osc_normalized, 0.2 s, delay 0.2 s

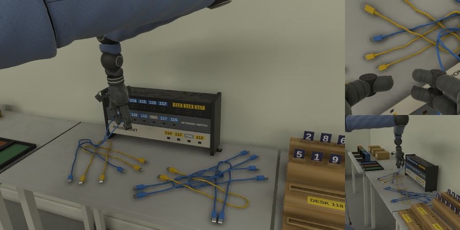R 714 -179 154, 11 -1 -99, 70 71 7, 27, tips 0 -26 159, 15 24 160, -15 24 160. Base. Camera -197 -680 624, 87 29 -39, 30 -95 -4

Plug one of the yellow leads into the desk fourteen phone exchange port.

[-0.008, -0.118, -0.156, -0.002, 0.009, -0.454, 0.64, 0.000, 0.000, 0.000, 0.000, 0.000, 0.000, 0.000, 0.000, 0.000, 0.000, 0.000, 0.000]
